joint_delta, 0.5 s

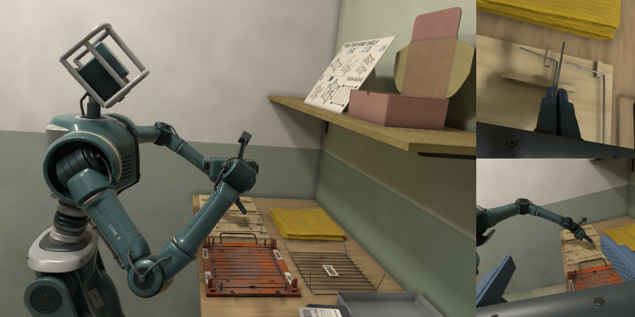R joints 39 28 3 108 -65 89 -34, 417 -148 441, -2 100 -9, 100 1 0, 110. L joints 85 64 -117 79 -110 22 32, 582 458 84, 63 0 -78, -2 -100 -1, 2. Torso joints 450. Base. Camera 285 -1214 691, 14 97 -21, 99 -13 9

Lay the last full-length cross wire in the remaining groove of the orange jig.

R501500500500500500501500 L469433552635217636837498 B500500500
